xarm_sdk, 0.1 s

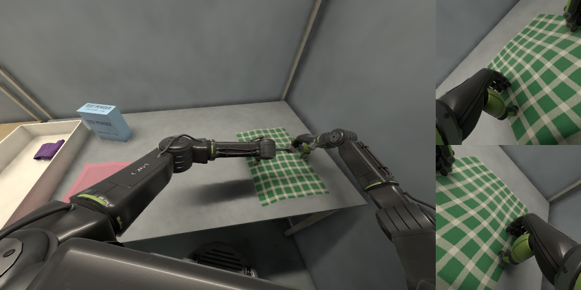R 626 -304 835, 0 0 -100, 87 48 0, 50, tips 15 14 124, 20 79 126, 4 79 125, -13 80 122, -28 82 109. L 546 -86 835, 0 -1 -100, -98 -21 0, 50, tips 15 -14 124, 21 -79 125, 4 -79 125, -13 -80 122, -28 -82 109. Base. Head 10 49. Camera 99 12 1415, 65 12 -75, 18 -98 0
right.set_servo_cartesian([626.1, -303.6, 835.0, 180.0, 0.0, 119.0])
right.set_gripper_position(441)
right.move_thumb(14.8, 14.2, 124.4)
right.move_index(20.5, 79.3, 125.5)
right.move_middle(3.7, 78.8, 125.0)
right.move_ring(-12.8, 79.9, 121.6)
right.move_little(-27.8, 81.7, 109.3)
left.set_servo_cartesian([545.6, -85.5, 834.8, 179.8, -0.6, -77.8])
left.set_gripper_position(441)
left.move_thumb(14.9, -14.4, 124.2)
left.move_index(20.9, -78.9, 125.1)
left.move_middle(4.0, -79.3, 124.7)
left.move_ring(-12.5, -79.5, 121.8)
left.move_little(-27.6, -81.8, 109.4)
base.move(0.0, 0.0, 0.0)
head.move(10.4, 48.7)

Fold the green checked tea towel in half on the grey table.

right.set_servo_cartesian([625.8, -303.6, 829.7, 180.4, -0.1, 119.0])
right.set_gripper_position(446)
right.move_thumb(15.0, 14.0, 124.5)
right.move_index(21.5, 79.1, 125.5)
right.move_middle(4.7, 79.5, 126.0)
right.move_ring(-12.8, 80.1, 121.6)
right.move_little(-27.7, 81.9, 109.3)
left.set_servo_cartesian([545.1, -85.6, 830.9, 179.4, -0.5, -77.8])
left.set_gripper_position(444)
left.move_thumb(15.0, -14.1, 124.2)
left.move_index(21.0, -79.2, 125.2)
left.move_middle(4.0, -79.5, 125.1)
left.move_ring(-12.5, -79.7, 121.8)
left.move_little(-27.6, -82.0, 109.4)
base.move(0.1, 0.1, 0.0)
head.move(10.2, 48.7)
